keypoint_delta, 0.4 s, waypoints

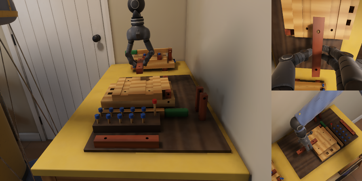R 5 237 885, 0 100 0, -100 0 8, 24, tips 0 -23 176, 15 23 178, -15 24 178. Base. Camera 394, -3 40 92, 100 8 0

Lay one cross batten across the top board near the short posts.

R526501391485500501515500498t500521492i500482494m500483495 B500500500
